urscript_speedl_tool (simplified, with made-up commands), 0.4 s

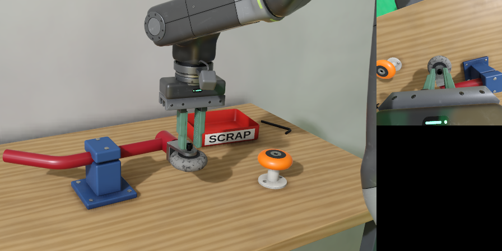R 18 359 811, 0 100 0, -94 0 -34, 19. Base. Camera 476, 2 37 93, 100 -4 0

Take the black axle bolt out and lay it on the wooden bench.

speedl(in_tool([0.001, 0.001, 0.001, 0.00, 0.00, 1.07]), a=5)
rq_move(210)
set_base([0.000, 0.000, 0.000])
